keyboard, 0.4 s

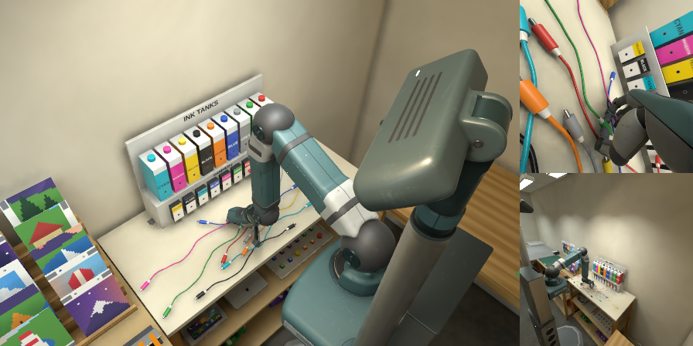R -53 1198 862, 15 93 34, -91 -1 41, 1, tips 17 34 105, 21 56 106, 6 43 70. Base. Camera 1197, 0 74 68, 100 -1 0

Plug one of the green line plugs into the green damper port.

> a1 x1 thumb 0 1 0 index 1 -1 0 middle 0 0 -3
